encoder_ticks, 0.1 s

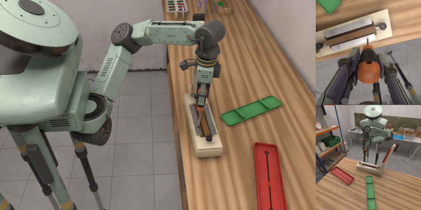R joints -72 118 62 103 -125 -107 -29, 618 72 242, 0 0 -100, -25 -97 0, 31. Torso joints 601. Base. Camera 438 -662 889, 2 73 -68, 100 -4 -1
1234,3390,2757,3220,627,828,1717,31,601,0,0,2048

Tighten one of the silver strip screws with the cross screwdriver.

1233,3396,2763,3217,624,833,1405,22,603,0,0,2048
